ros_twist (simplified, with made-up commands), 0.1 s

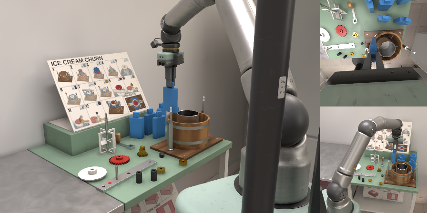R 638 -69 270, 1 0 -100, 41 -91 0, 11. Base. Camera -409 505 512, 86 -43 -27, -45 -89 -1

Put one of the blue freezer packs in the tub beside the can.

twist: {linear: {x: -0.139, y: -0.092, z: 0.015}, angular: {x: -0.06, y: 0.09, z: 1.42}}
gripper: {position: 0.000}
cmd_vel: {linear: {x: 0.000, y: 0.000}, angular: {z: 0.00}}
